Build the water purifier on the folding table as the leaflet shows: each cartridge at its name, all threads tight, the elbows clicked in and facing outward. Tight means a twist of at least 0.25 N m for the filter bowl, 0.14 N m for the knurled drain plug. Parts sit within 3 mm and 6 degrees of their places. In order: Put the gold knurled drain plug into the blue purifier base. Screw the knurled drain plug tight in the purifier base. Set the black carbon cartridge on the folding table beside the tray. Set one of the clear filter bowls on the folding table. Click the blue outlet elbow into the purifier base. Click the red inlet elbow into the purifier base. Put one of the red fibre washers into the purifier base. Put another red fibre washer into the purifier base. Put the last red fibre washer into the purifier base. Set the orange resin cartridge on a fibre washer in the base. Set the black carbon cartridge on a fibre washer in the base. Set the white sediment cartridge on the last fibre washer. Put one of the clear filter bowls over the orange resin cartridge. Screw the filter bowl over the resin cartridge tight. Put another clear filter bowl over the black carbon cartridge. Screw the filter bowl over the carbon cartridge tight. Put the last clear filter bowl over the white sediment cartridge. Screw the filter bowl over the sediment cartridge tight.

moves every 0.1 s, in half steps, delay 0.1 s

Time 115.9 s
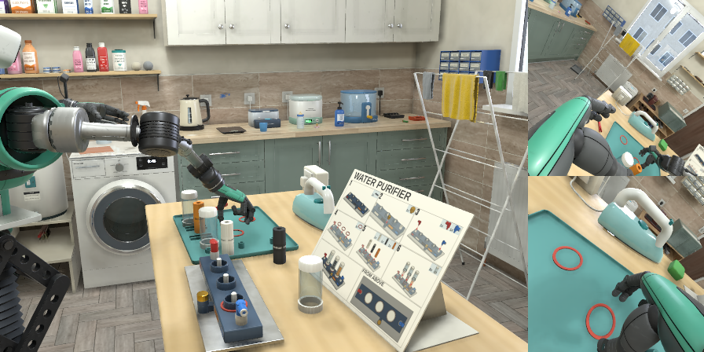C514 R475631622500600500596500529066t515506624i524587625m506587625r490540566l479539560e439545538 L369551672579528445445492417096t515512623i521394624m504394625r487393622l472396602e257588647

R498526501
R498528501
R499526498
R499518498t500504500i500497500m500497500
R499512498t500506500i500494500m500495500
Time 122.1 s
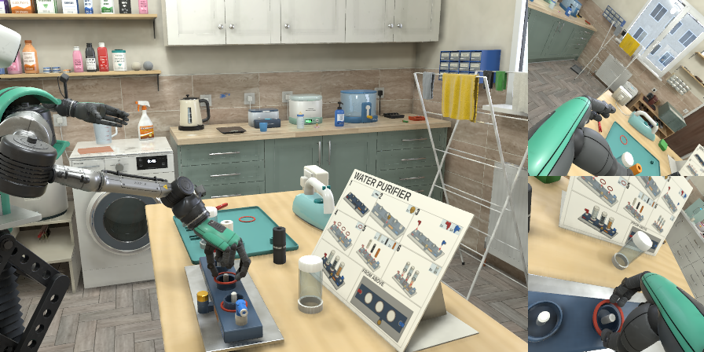C514 R478624513500600499598500480041t515519624i524573625m506576625r490542557l478542551e393546463 L369551672579528445445492417096t515512623i521394624m504394625r487393622l472396602e257588646

Rt500499500i500504500m500501499r501497503l500499503
Rt500494500i500507500m500504500r501497507l501498504
R500500500t500493500m500504500r500499508l501498506
hold
Rt500498500l500499504
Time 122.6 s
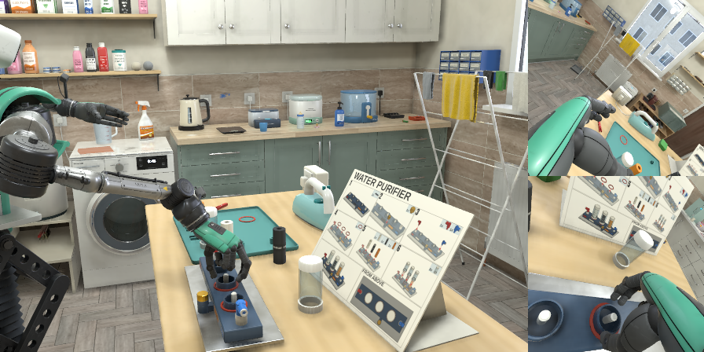C514 R478625513500600499598500480050t515515624i524579625m506580625r490540563l479540556e394546463 L369551672579528445445492417096t515512623i521394624m504394625r487393622l472396602e257588646

hold
R500500500
R500502500
R500504500
R500506500
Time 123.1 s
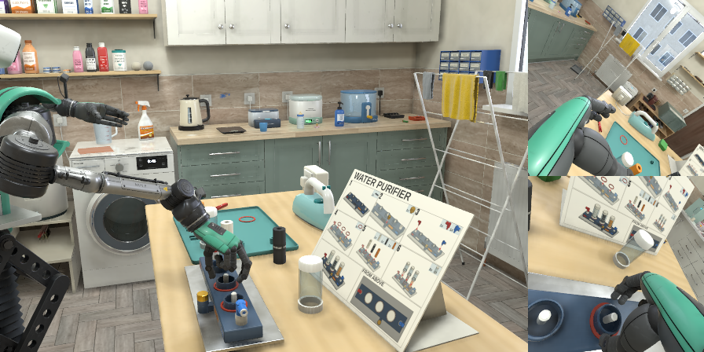C514 R478625513500600500598500480053t515512624i524580625m506581625r490540566l479539560e394546463 L369551672579528445445492417096t515512623i521394624m504394625r487393622l472396602e257588646

R500510500
R500510500
R500510500
hold
hold
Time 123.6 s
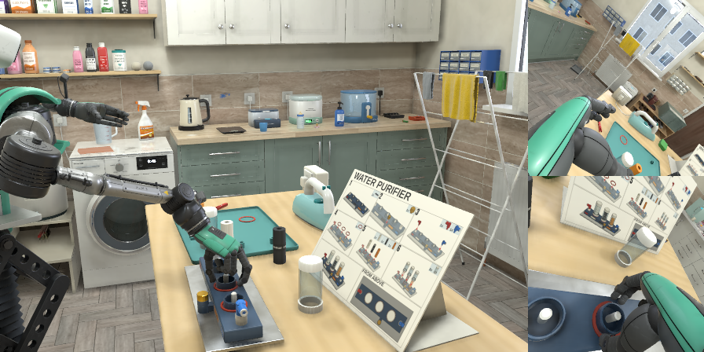C514 R478627513500600499598500480053t515512624i524580625m506581625r490540566l479539560e395547464 L369551672579528445445492417096t515512623i521394624m504394625r487393622l472396602e257588646

hold
hold
R500490500
R500476500
R499452498e485498492
R498430501t500498500i500503500m500503500e480496492 Le500498500
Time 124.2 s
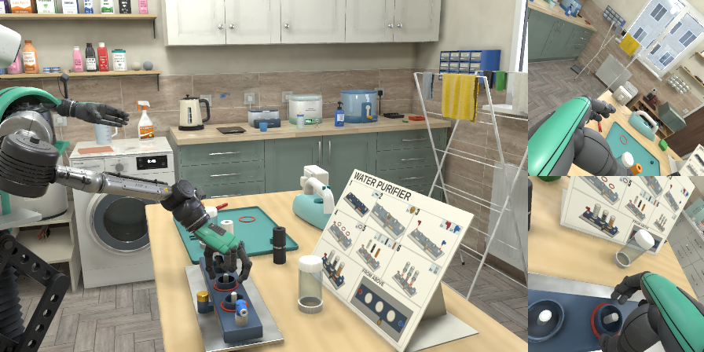C514 R478624513500600500598500480053t515512624i524580625m506581625r490540566l479539560e394546463 L369551672579528445445492417096t515512623i521394624m504394625r487393622l472396602e257588646

R498412510501498502500t500494500i500507500m500507500e483492493 Le501500502
R500408521504494503500e492490498
R503428553510490502500e508498502
R504456584516486500500e529502512
R506480601518482500500e541510517
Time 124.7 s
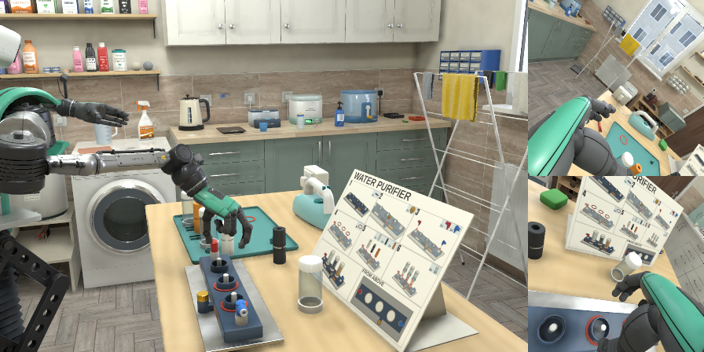C514 R478604521499600504599501485065t515507624i524587625m506587625r490540566l479539560e391545462 L369551672579528445445492417096t515512623i521394624m504394625r487393622l472396602e257588647

R506490605521480500500
R507494607521480500500
R504492606521482500500
R504492606518482500500
R504494606518480500500
